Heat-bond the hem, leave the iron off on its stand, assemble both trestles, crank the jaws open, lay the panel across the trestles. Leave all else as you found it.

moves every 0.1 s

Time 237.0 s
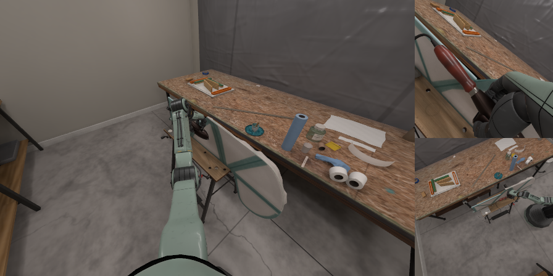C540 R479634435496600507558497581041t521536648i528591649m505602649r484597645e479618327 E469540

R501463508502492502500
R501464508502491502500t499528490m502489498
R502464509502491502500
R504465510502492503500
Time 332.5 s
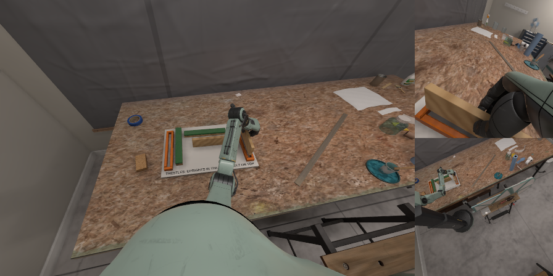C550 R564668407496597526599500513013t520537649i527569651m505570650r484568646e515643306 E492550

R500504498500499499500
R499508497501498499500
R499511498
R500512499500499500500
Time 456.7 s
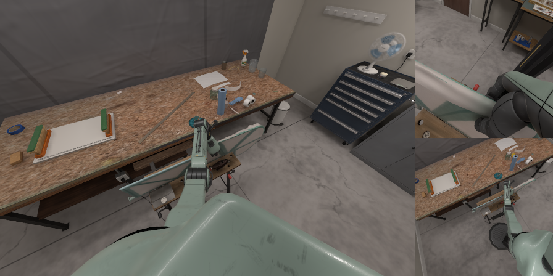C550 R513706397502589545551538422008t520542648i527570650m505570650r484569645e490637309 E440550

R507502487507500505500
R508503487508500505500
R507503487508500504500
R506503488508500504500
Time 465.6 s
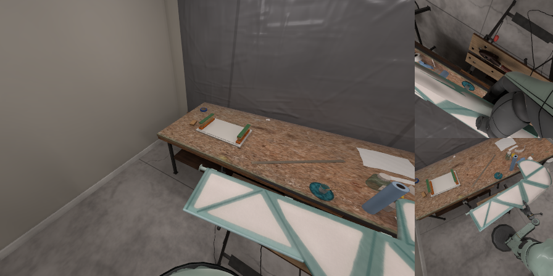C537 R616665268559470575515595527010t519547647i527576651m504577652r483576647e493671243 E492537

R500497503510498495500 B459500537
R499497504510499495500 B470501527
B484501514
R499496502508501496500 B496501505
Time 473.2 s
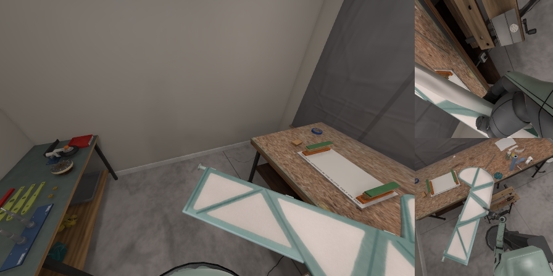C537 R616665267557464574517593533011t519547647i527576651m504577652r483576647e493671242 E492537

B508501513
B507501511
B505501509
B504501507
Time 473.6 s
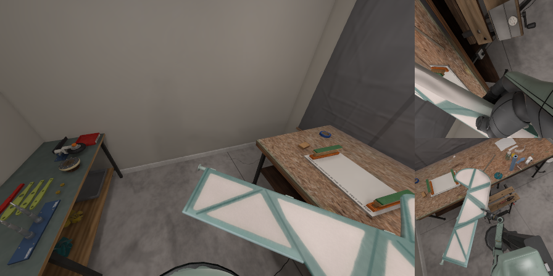C537 R616665267557464574517593533011t519547647i527576651m504577652r483576647e493671241 E492537

B503501506
hold
B500501503
B502501505
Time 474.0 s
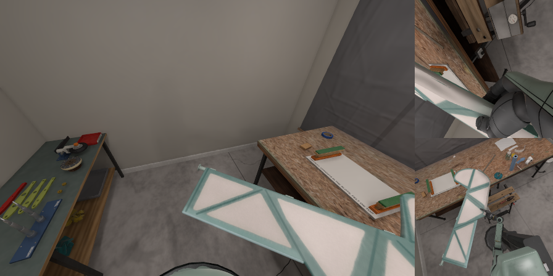C537 R616665267557464574517593533010t519547647i527576651m504577652r483576647e493671242 E492537

B504501509
B505501509
B506501510
B507501511
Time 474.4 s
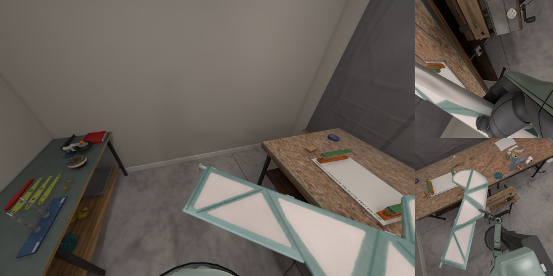C537 R616665267557464573517593533011t519547647i527576651m505577652r483576647e492671242 E492537

B508501513
B509501514
B510501514
B510501514
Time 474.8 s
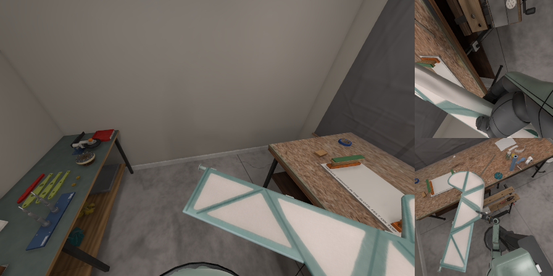C537 R616665267557463573517593533011t519547647i527576651m504577652r483576647e492671242 E492537

B509501514
B508501513
B508501512
B507501511
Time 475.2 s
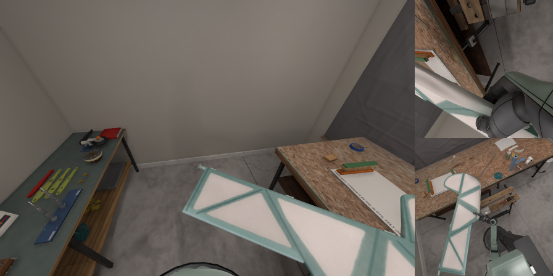C537 R616665267557464574517593533010t519547647i527576651m504577652r483576647e493671242 E492537

B505501509
B503501507
B502501506
hold
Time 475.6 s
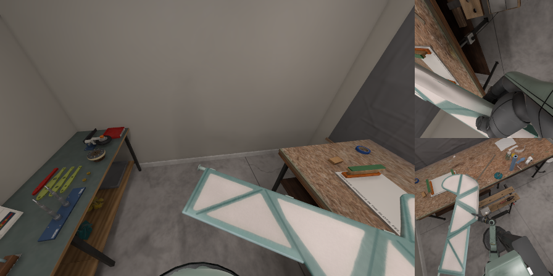C537 R616665267557464574517593533010t519547647i527576651m504577652r483576647e493671242 E492537

B501501502
B502501500
B504501498
B505501496
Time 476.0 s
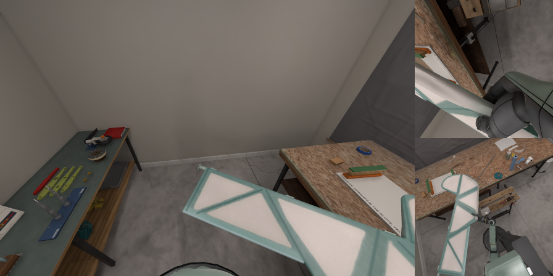C537 R616665267557463573517593533010t519547647i527576651m504577652r483576647e493671242 E492537

B506501494
B507501493
B508501492
B509501491
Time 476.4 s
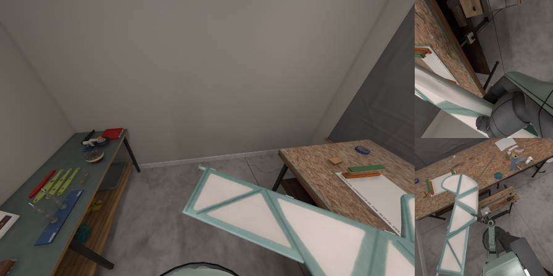C537 R616665267557463574517593533010t519547647i527576651m504577652r483576647e493671242 E492537

B510501491
B510501490
B510501489
B510501490
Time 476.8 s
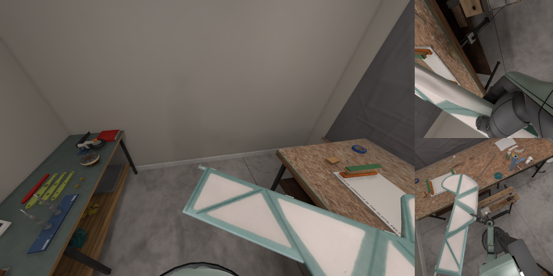C537 R616665267557464574517593533011t519547647i527576651m504577652r483576647e493671242 E492537

B510501490
B510501490
B510501490
B509501490
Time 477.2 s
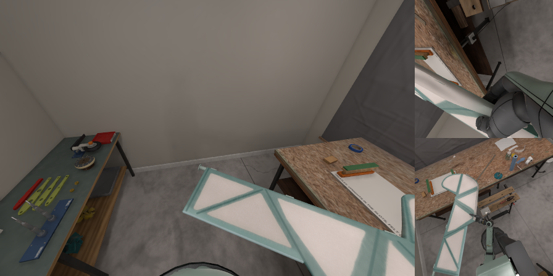C537 R616665267557463574517593533011t519547647i527576651m504577652r483576647e493671242 E492537

B508501491
B507501493
B506501494
B504501495
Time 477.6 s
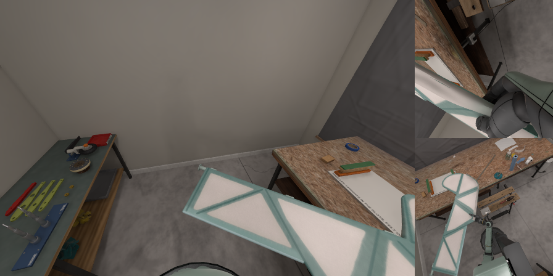C537 R616665267557463574517593533011t519547647i527576651m504577652r483576647e492671242 E492537

B503501497
hold
B501501501
B501501501
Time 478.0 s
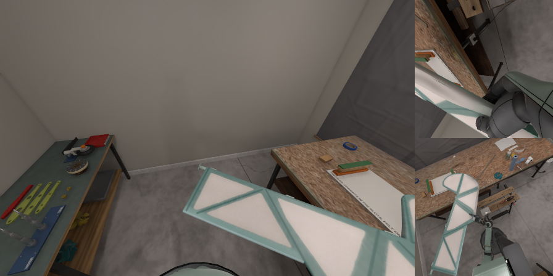C537 R616665267557464573517593533011t519547647i527576651m505577652r483576647e492671242 E492537

B503501500
B504501498
B505501496
B506501495
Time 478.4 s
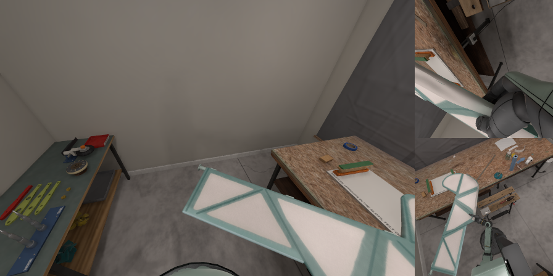C537 R616665267557464574517593533011t519547647i527576651m504577652r483576647e493671242 E492537

B507501493
B508501492
B509501491
B509501491
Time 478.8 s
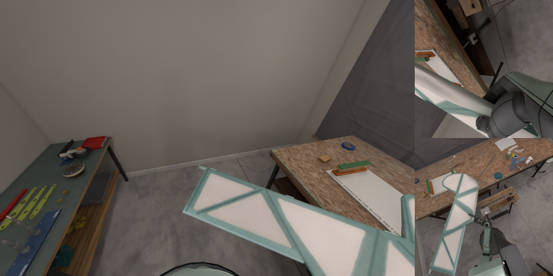C537 R616665267557463574517593533010t519547647i527576651m504577652r483576647e493671242 E492537

B510501490
B510501490
B510501489
B510501490
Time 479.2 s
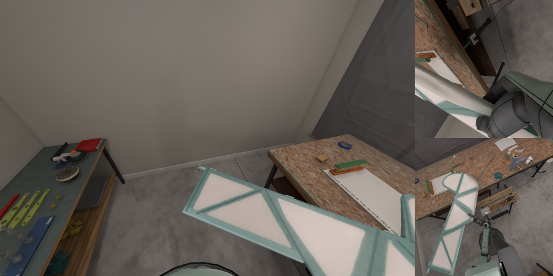C537 R616665267557463574517593533011t519547647i527576651m504577652r483576647e493671242 E492537

B510500490
B510500490
B509500491
B508500492
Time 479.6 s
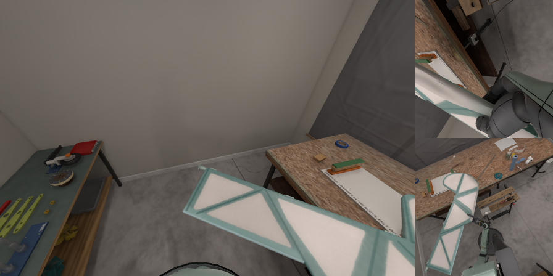C537 R616665267557463574517593533011t519547647i527576651m504577652r483576647e493671242 E492537

B507500493
B506500495
B505500496
B503500498
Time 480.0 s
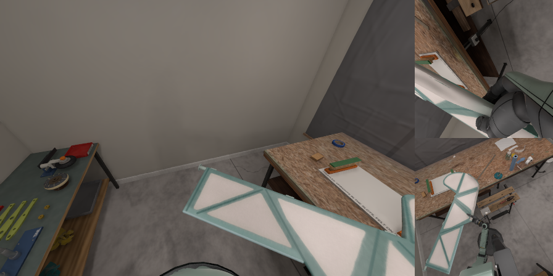C537 R616665267557463573517593533011t519547647i527576651m504577652r483576647e492671242 E492537

B502501499
hold
hold
B502501500
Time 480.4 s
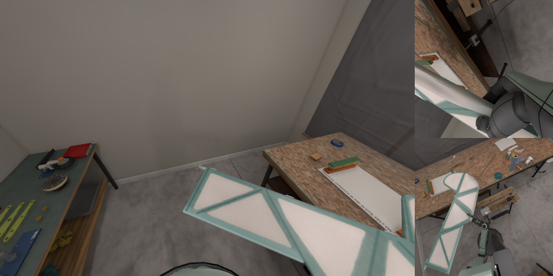C537 R616665267557463573517593533011t519547647i527576651m504577652r483576647e492671242 E492537

B504501499
B505500496
B506500494
B507500494
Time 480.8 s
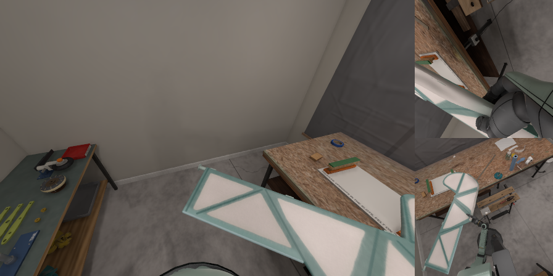C537 R616665267557464574517593533011t519547647i527576651m504577652r483576647e493671242 E492537

B508500493
B509500492
B509500491
B510500491
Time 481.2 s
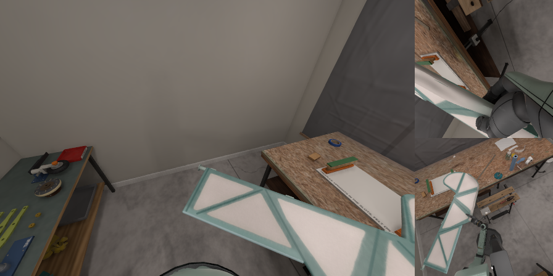C537 R616665267557463574517593533011t519547647i527576651m504577652r483576647e493671242 E492537

B510500491
B511500491
B511500491
B510500491
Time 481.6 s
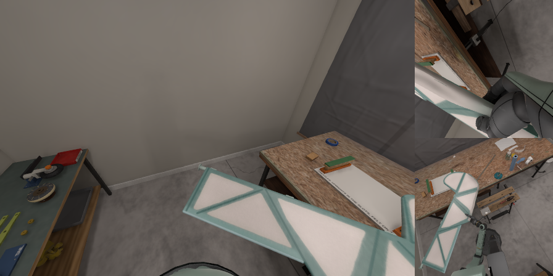C537 R616665267557463573517593533011t519547647i527576651m504577652r483576647e492671242 E492537

B509500491
B509500492
B508500493
B507500494
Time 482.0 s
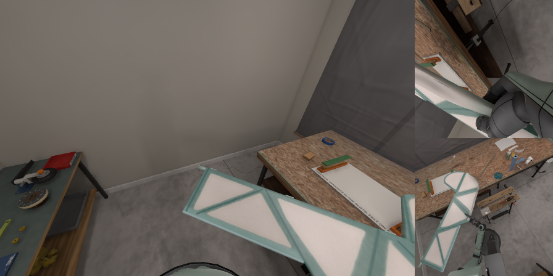C537 R616665267557463574517593533011t519547647i527576651m504577652r483576647e493671242 E492537

B506500495
B505500496
B504500498
hold
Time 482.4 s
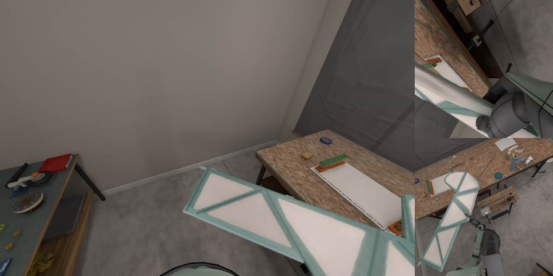C537 R616665267557463573517593533011t519547647i527576651m504577652r483576647e492671242 E492537

hold
B501500501
B502500500
B503500499
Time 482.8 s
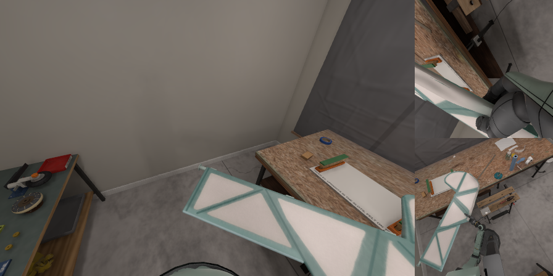C537 R616665267557463573517593533011t519547647i527576651m504577652r483576647e492671242 E492537

B505500497
B506500496
B507500494
B508500493
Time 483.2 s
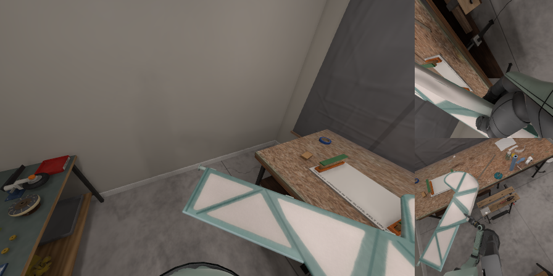C537 R616665267557464574517593533011t519547647i527576651m504577652r483576647e493671242 E492537

B509500492
B509500492
B509500492
B510500492
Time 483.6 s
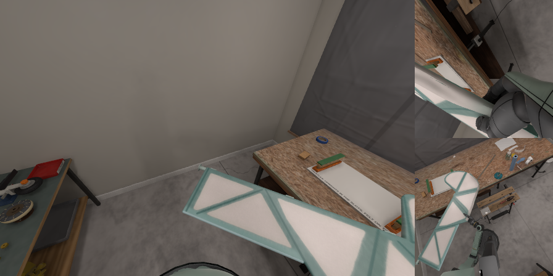C537 R616665267557463574517593533011t519547647i527576651m504577652r483576647e493671242 E492537

B511500492
B511500492
B510500493
B509500493
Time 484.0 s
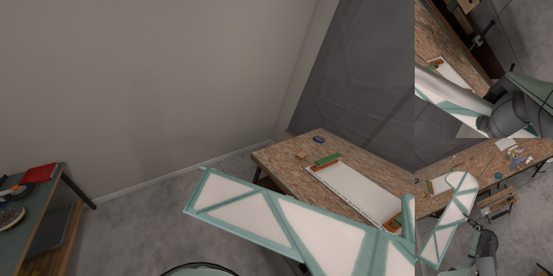C537 R616665267557464574517593533011t519547647i527576651m504577652r483576647e493671242 E492537

B509500493
B509500494
B508500495
B506500496
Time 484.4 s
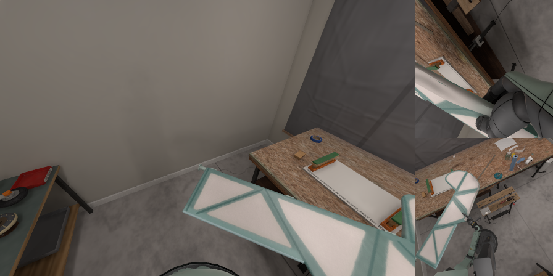C537 R616665267557463573517593533011t519547647i527576651m504577652r483576647e492671242 E492537

B505500497
B504500498
B503500498
B502500499
